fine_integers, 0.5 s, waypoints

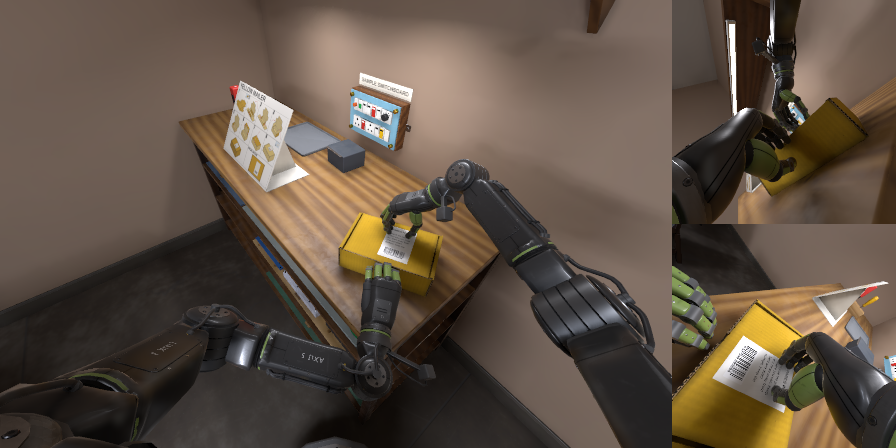R 619 -49 89, 2 0 -100, 26 97 1, 35, tips 14 22 124, 21 71 125, 4 73 125, -12 73 121, -28 74 109. L 482 -26 58, 86 6 -50, -51 11 -85, 21, tips 15 -29 125, 21 -65 126, 4 -64 125, -12 -66 121, -27 -67 110. Base. Head 12 43. Camera 102 17 585, 71 15 -69, 20 -98 0
61870,-4862,8917,4063,30938,84,3507,1366,2210,12363,2106,7147,12520,382,7288,12508,-1236,7265,12125,-2769,7446,10920,48226,-2631,5829,-14978,16156,-7897,2109,1530,-2861,12469,2129,-6515,12572,439,-6425,12497,-1220,-6564,12148,-2749,-6719,10951,0,0,0,2017,7578

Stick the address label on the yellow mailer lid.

56670,-4202,7470,4100,31101,-30,2625,1512,2752,12330,2056,6832,12472,404,7056,12414,-1240,7328,12130,-2761,7506,10951,48242,-2740,5805,-14977,16159,-7894,2108,1516,-2869,12470,2126,-6576,12586,442,-6416,12573,-1218,-6570,12145,-2795,-6763,10954,6,7,2,2030,7577
